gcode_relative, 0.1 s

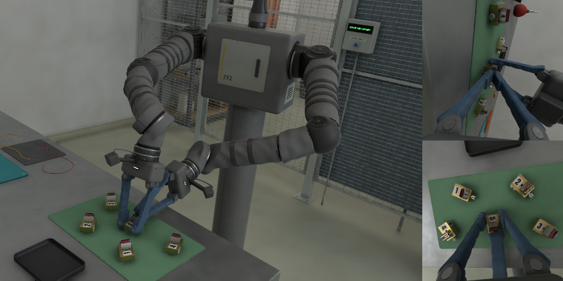R 727 11 871, 31 0 -95, -15 -99 -5, 29. L 685 13 882, 93 -15 -32, 32 -5 95, 0. Camera 1387 501 1418, -85 -39 -36, -45 89 11

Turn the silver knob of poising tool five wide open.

T1 G91 G1 X0.0 Y0.0 Z0.0 A0.0 B0.0 C0.0 S19.1
T2 G91 G1 X0.0 Y4.8 Z0.1
